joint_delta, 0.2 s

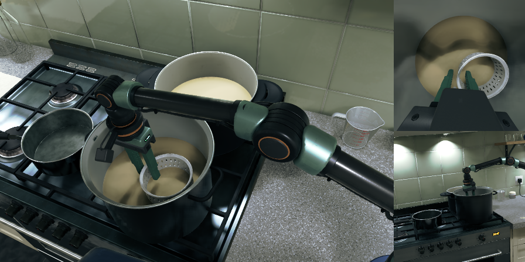R joints -42 63 38 85 90, 415 373 129, -7 -7 -99, -74 -66 10, 30. Camera -47 375 751, 64 -17 -75, -35 -93 -8

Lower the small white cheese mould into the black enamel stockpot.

R501499472529499500
